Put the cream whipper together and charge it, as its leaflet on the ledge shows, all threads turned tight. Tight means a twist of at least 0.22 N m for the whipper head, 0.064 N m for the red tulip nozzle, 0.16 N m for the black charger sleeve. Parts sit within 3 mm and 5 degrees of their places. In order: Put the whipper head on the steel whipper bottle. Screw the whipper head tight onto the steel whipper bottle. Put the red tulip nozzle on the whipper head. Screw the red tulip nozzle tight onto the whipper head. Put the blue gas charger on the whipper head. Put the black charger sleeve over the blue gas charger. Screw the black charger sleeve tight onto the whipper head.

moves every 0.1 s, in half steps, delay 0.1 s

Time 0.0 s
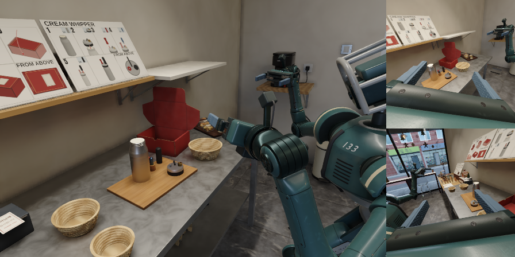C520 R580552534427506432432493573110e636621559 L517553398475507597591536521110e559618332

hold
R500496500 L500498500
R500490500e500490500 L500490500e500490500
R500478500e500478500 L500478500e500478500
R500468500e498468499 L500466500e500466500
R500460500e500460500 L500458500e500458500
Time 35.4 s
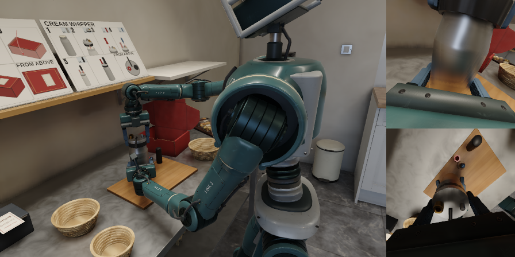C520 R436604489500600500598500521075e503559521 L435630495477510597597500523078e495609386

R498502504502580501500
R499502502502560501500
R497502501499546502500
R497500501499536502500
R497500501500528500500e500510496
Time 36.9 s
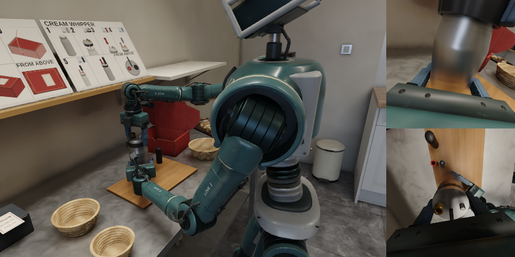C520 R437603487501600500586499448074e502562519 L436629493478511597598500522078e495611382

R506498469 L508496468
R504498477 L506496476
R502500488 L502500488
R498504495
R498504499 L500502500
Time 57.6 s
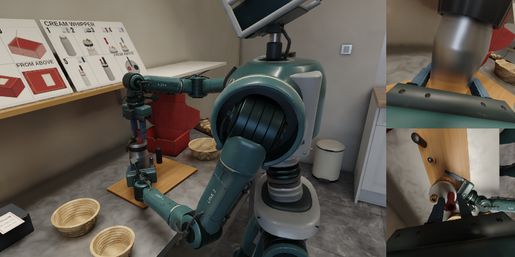C520 R442593476500600500582500442031e500554520 L437630486477511597597500523078e497613375

R500500500500406500500
R500500500498384499500
R503500499498378499500
R502500501500378500500
R500500500500378500500
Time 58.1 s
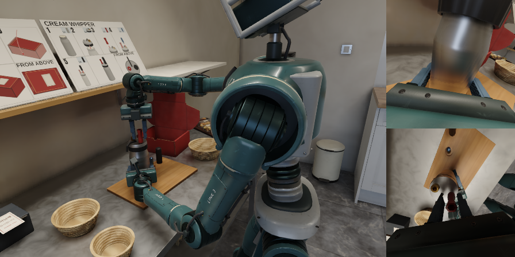C520 R442593476500600500598500518031e501553521 L437630486477511597597500523078e497613375

R500500500500380500500
R501500498500378500500
R500500500500378500500
R500500500500378500500
R500498500500378500500
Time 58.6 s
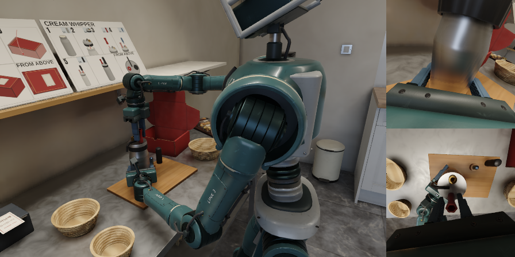C520 R442593476500600500527500596031e501550521 L437630486477511597597500523078e497613375

R500498500500378500500
R502500501498380499500
R502500501498380499500
R500500500500378500500
R500500500500378500500
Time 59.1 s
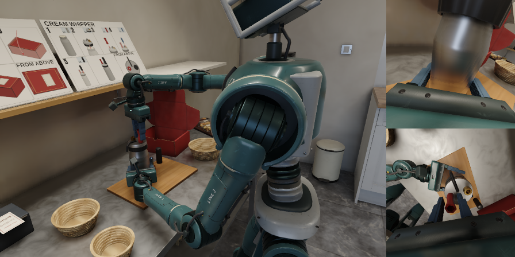C520 R442593476500600500425500567031e501549522 L437630486477511597597500523078e497613375

R501500498500378500500
R500498500500378500500
R500498500500380500500
R500500500500380500500
R501500498500378500500
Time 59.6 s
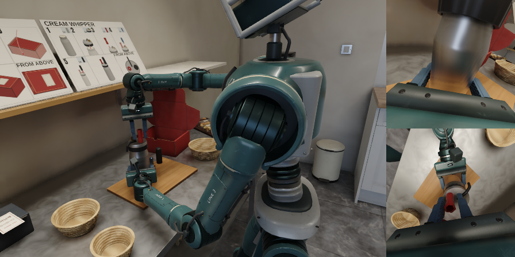C520 R442593476500600500408500462031e501547522 L437630486477511597597500523078e497613375

R501500498501378498500
R500500500501378498500
R500500500500378500500
R502500501498380499500
R502500501500388500481
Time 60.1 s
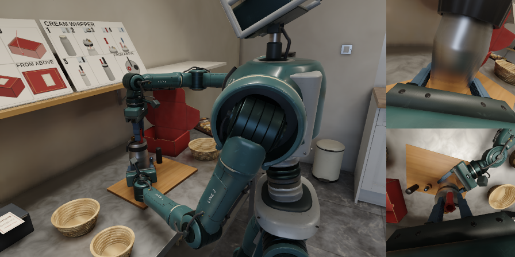C520 R442593476500600500494500400031e501546522 L437630486477511597597500523078e497613375

R500498500500428500500
R501498498500472500500
hold
R501500498500508500500
R500500500500550500500
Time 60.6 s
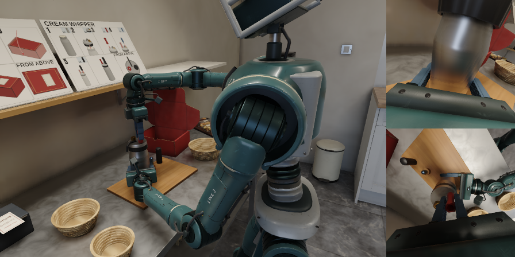C520 R442593476500600500546500411019e501546522 L437630486477511597597500523078e497613375

R500500500500596500504
R500500500500616500500
R501500498500620500500
R501500498500622500500
R501500498500622500500
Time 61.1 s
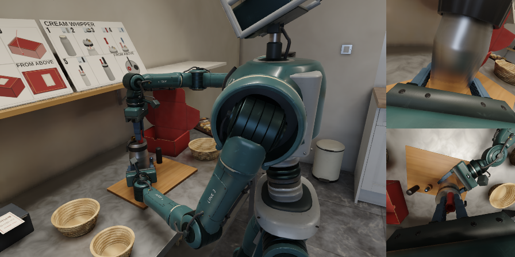C520 R442593476500600500469500405019e501546522 L437630486477510597597500523078e497613375

R500500500499622502500
R500500500499622502500
R500500500500622500500
R501500498500620500500
R501500498502620501500
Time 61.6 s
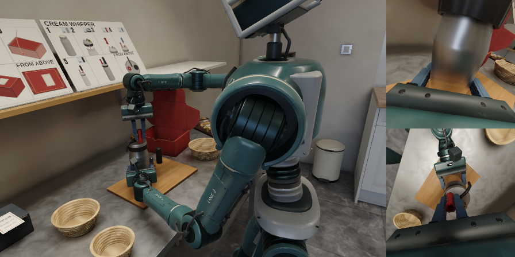C520 R442593476500600500401500486019e501548522 L437630486477511597597500523078e497613375

R500500500502622501500
R500500500500622500500
R500500500499622502500
R501500498502622501500
R500500500500622500500
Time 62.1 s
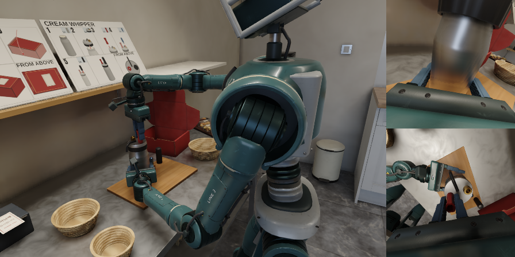C520 R442593476500600500444500583019e501549522 L437630486477511597597500523078e497613375

R498500499500622500500
R500500500500622500500
R501500498500622500500
R501500498500622500500
R500500500500622500500
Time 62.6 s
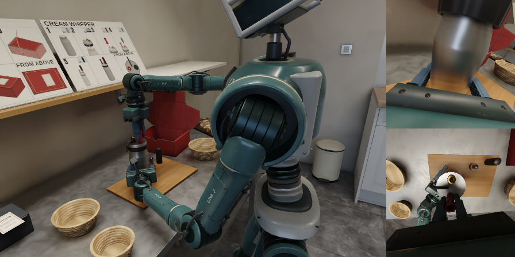C520 R442593476500600500549500587019e501551521 L437630486477511597597500523078e497613375

R500500500500620500500
R500500500500620500500
R499500497502622501500
R499500497502622501500
R500500500499614502500
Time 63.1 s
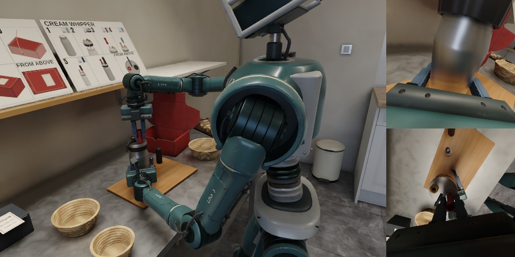C520 R442593476500600500600500494019e500553520 L437630486477511597597500523078e497613375

R500500500499572502500
R500500500500528500500
hold
hold
R500500500500500500512
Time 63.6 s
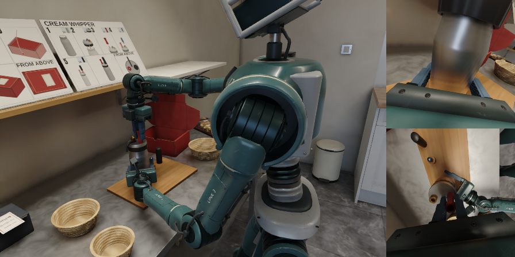C520 R442593476500600500582500443019e500554520 L437630486477511597597500523078e497613375

hold
hold
hold
R500498500500492500500
R500498500500454500500
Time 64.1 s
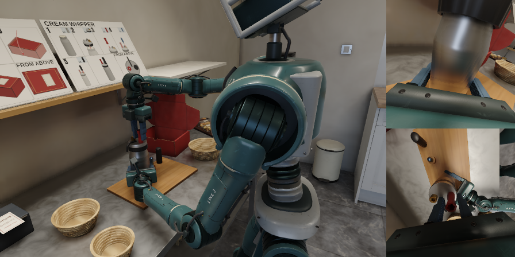C520 R442593476500600500582500443031e500554520 L437630486477511597597500523078e497613375

R503500499500414500500
R503500499500394500500
R500500500500390500500
R500498500498388499500
R500498500498388499500
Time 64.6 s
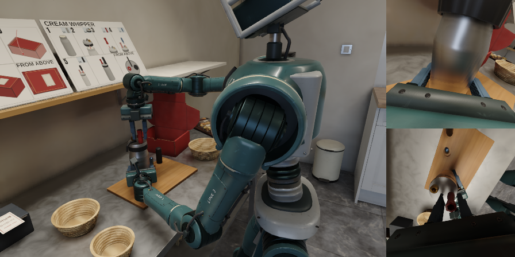C520 R442593476500600500599500512031e501553521 L437630486477511597597500523078e497613375

R500500500500388500500
R500500500500388500500
R502500501500388500500
R502500501500390500500
R501500498500390500500
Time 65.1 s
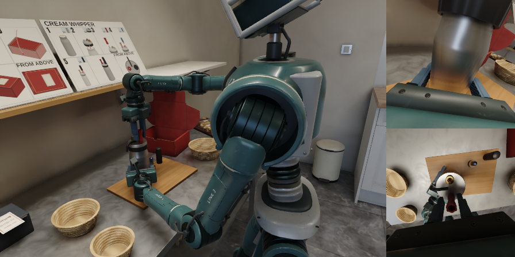C520 R442593476500600500541500591031e501551521 L437630486477511597597500523078e497613375

R500498500500396500481
R500498500500434500500
R500500500500474500500
hold
R501500498500508500500
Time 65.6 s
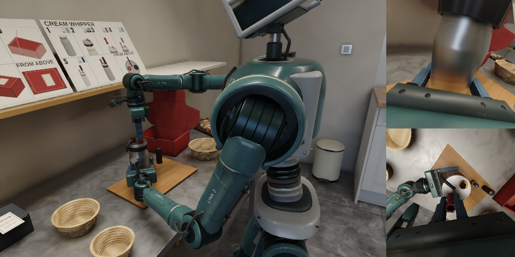C520 R442593476500600500473500596019e501549521 L437630486477511597597500523078e497613375

R501500498500546500500
R501500498500584500504
R500500500499604502500
R500500500499608502500
R500500500500610500500
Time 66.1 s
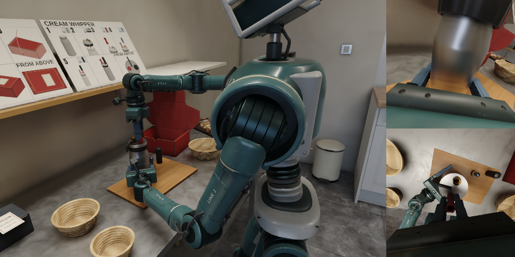C520 R442593476500600500523500597019e501550521 L437630486477510597597500523078e497613375

R501500498500608500500
R501500498500608500500
R501500498500608500500
R501500498500606500500
R501500498500600500500
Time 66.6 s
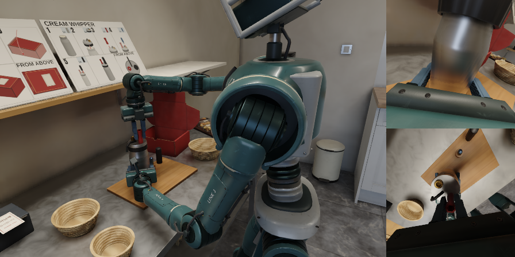C520 R442593476500600500594500534019e501552521 L437630486477510597597500523078e497613375

R500500500500592500500
R500500500502584501500
R500500500502564501500
R500500500500542500500
R500500500500522500500
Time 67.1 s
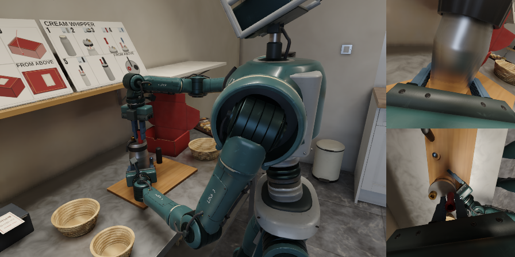C520 R442593476500600500591500458020e500554520 L437630486477511597597500523078e497613375

hold
hold
hold
R500500500500502500512
hold
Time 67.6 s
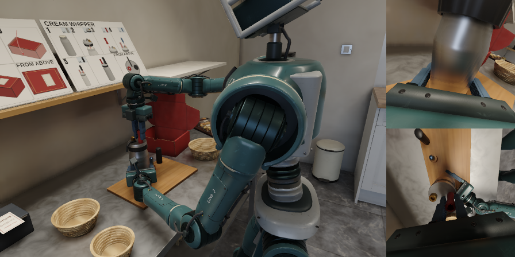C520 R442593476500600500587500450020e500554520 L437630486478511597597500523078e497613375

hold
hold
R500488500
R500464500e496474500
R500444504501488503500e500448509
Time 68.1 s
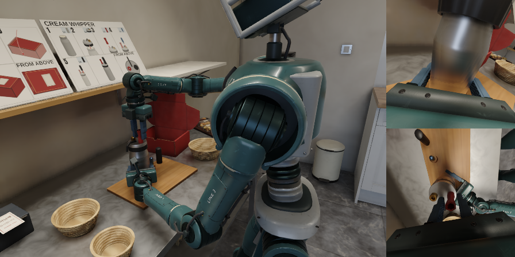C520 R442591476500600500586500449032e500554520 L437630486477511597597500523078e497613375

R500436512502470505500e508438518
R501448523504446509503
R500472534508424514500
R498494538514410517500
R499502538516404516500
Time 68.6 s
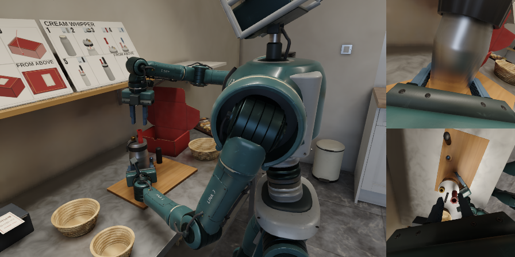C520 R442579481491600503599510492035e503543525 L437630486477511597597500523078e497613375

R499508538520404513500
R499514538522404510500
R500522537524404506503
R502532538524404502500
R504548539523406495500
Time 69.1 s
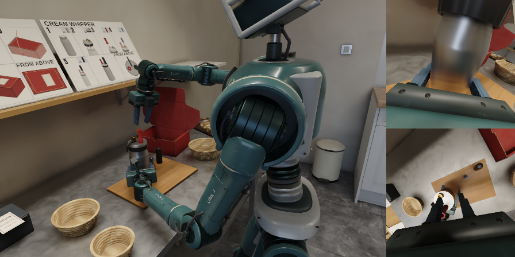C520 R442583491476597507567511574038e512543533 L437630486477511597597500523078e497613375

R507564538520406488500
R508578536516408484503
R508588532512412479500e506522501
R509596530506418476500e497520496
R510596528503422474500e491524491
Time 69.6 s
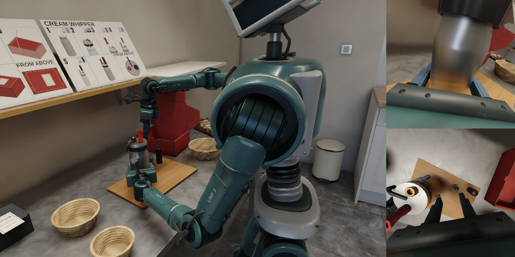C520 R443603501485599504490494599041e517549536 L437630486477511597597500523078e497613375

R509586525501432478500
R507568517498444483500
R507546513497462489500
hold
R502502501
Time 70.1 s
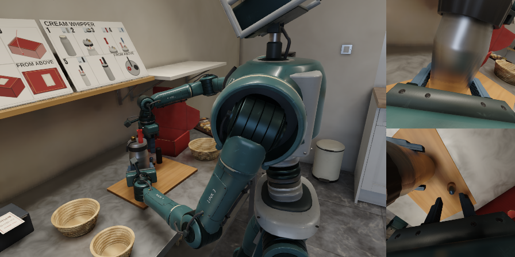C520 R445621506500600499443501582041e514555533 L437630486477511597597500523078e497613375

R500500500502500501500
hold
hold
hold
R499520502
R498540504500500500497
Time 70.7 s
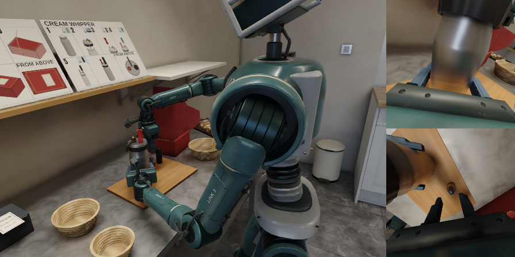C520 R445621506500600500443500582041e514555533 L437630486477511597597500523078e497613375

R501552503
R501552503500500500497
R502552501
R500546500
R500528500
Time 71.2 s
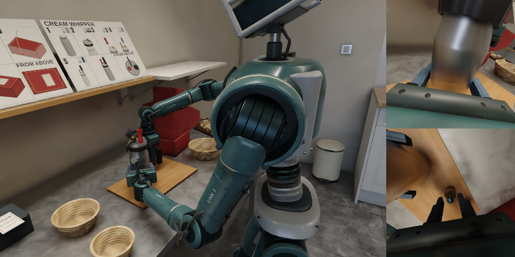C520 R445634507500600500443500582034e514561531 L437630486477511597597500523078e497613375

hold
hold
hold
hold
R500498500500500500475
hold
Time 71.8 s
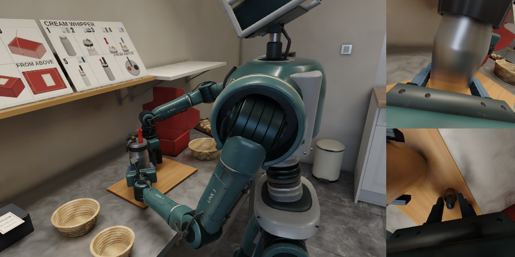C520 R445638507500600500443500582034e513562530 L437630486477511597597500523078e497613375

hold
hold
hold
hold
R500490500
R500474500
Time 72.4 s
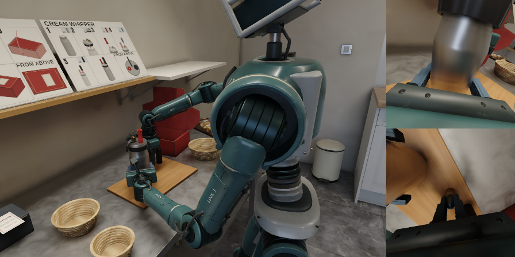C520 R445638507500600500443500582017e513562530 L437630486477511597597500523078e497613375

R500462500
R500458500
R500450500
R499436497
R498418495
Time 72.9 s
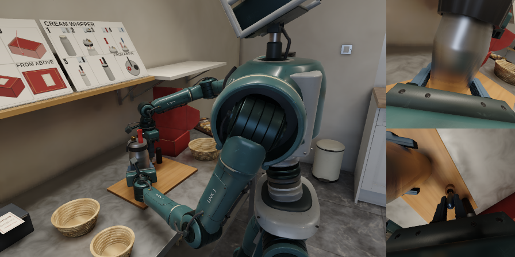C520 R445626507500600500443500582017e514558532 L437630486477511597597500523078e497613375

R495400488
R493392485
R491390484
R490392481
R487390477
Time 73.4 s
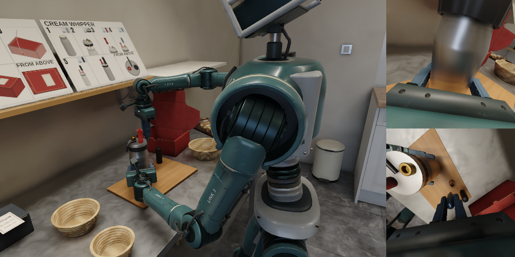C520 R443599504500600500443500582017e513548533 L437630486477511597597500523078e497613375

R481404464
R471424448
R472462446
R480502462
R488522480
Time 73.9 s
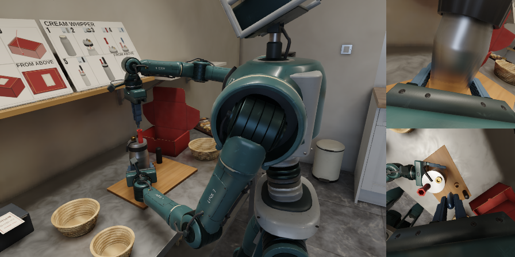C520 R437581493501600500443500582017e504538526 L437630486477511597597500523078e497613375

R496516491
hold
hold
hold
hold
R497500485
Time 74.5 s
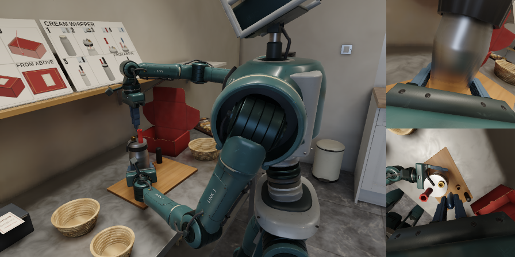C520 R436583491500600500443500582017e503539524 L437630486477511597597500523078e497613375

R494502469
R492504461
R492506464
R495510477
R498512492
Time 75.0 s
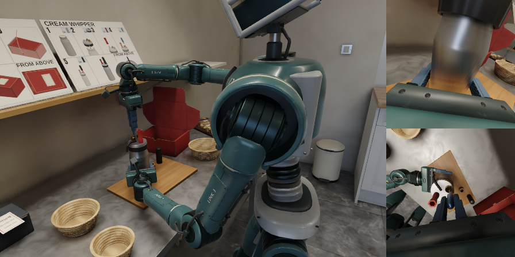C520 R435584484501600500443500582017e499540520 L437630486477511597597500523078e497613375

R500514500
R502514501
R503514499
R500512500
R500508500
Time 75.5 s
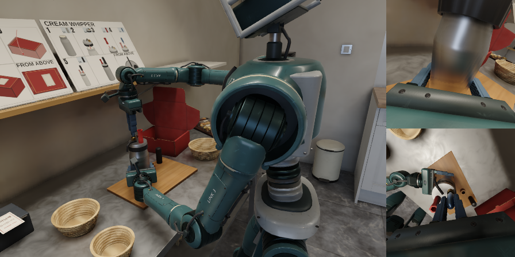C520 R434588483500600500443500582017e499541520 L437630486477511597597501523078e497613375

hold
hold
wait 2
R502506501500500500512
hold
hold
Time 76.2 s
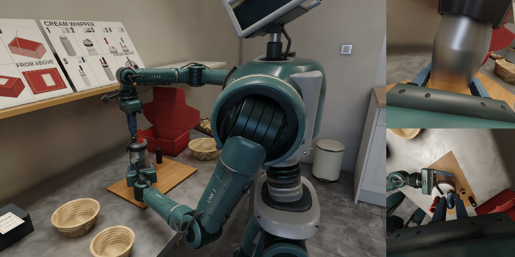C520 R434589483500600500443500582025e499542520 L437630486477511597597500523078e497613375

hold
R501484498
R498462499
R498434499
R500412500
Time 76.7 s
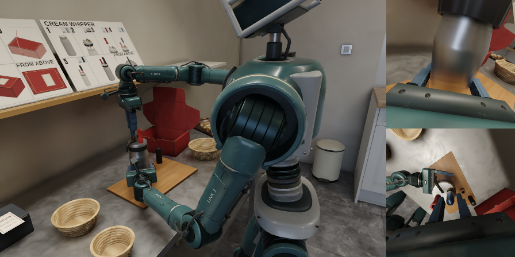C520 R434584483500600500443500582029e499540520 L437630486477511597597500523078e497613375

R509422516500484500505
R521460546500454500500
R530502574500432500504
R535532583500422500500
R535548585500418500505
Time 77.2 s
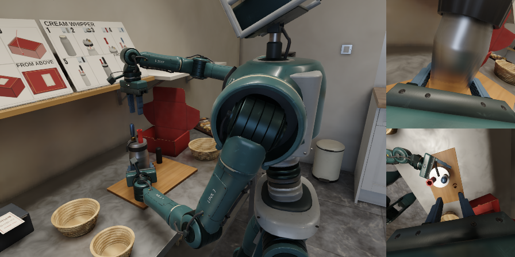C520 R439573494500600500418500557038e503534525 L437630486477511597597500523078e497613375

R536554584501418498500
R536552584501418498505
R536552584498416499500
R533558577498424499503e552516533
R527568563500438500500
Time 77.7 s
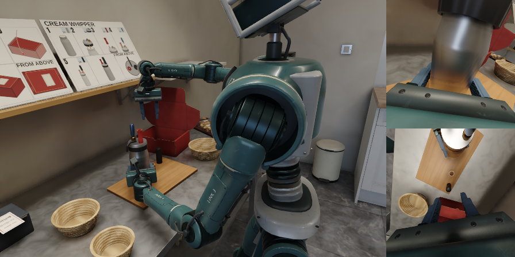C520 R448587516500600499401500485051e518542537 L437630486477511597597500523078e497613375

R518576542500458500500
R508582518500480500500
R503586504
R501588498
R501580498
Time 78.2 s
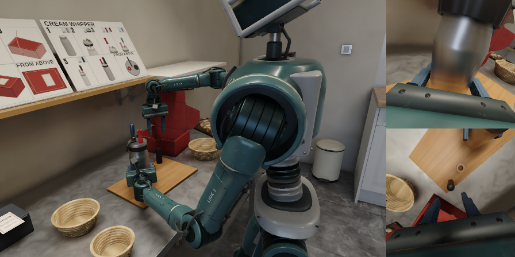C520 R451609524500600500408500461051e525549540 L437630486477511597597500523078e497613375

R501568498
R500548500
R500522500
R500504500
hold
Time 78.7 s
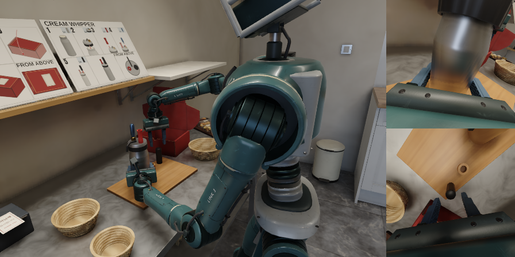C520 R451622524500600500408500461051e524555539 L437630486477511597597500523078e497613375

hold
hold
R502520492500498500497
R500540487500498500492
R501550489
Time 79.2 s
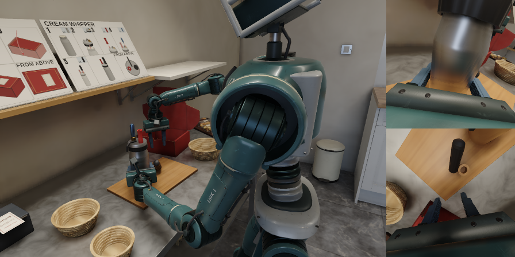C520 R452625523500600500408500460044e524555539 L437630486477511597597500523078e497613375

R501544494
R501530498
hold
hold
hold
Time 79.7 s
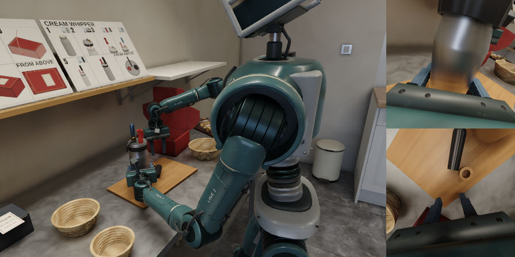C520 R451632522500600500408500460043e523559537 L437630486477511597597500523078e497613375

hold
R502500483487510500500
R503502465473518499504
R505502450459526496500
R505502441449532493500
R505502437447534489500
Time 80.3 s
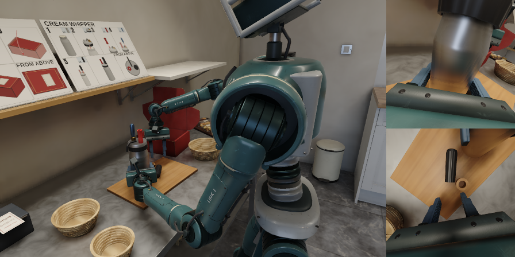C520 R452633514500597477403494475047e524561537 L437630486477511597597500523078e497613375

R505500437448530487503
R505498446455524487500
R504498459465520490500
R502498476479510493500
hold
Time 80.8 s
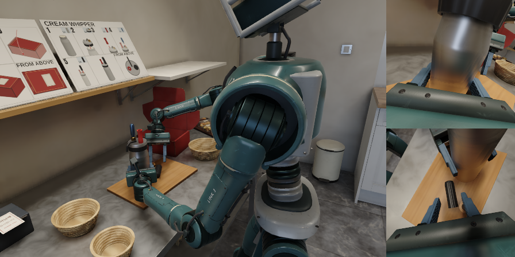C520 R453633500500581441400499500050e526569535 L437630486477511597597500523078e497613375

R500500500500500500500
hold
hold
hold
R500516491500500500497
R501530482
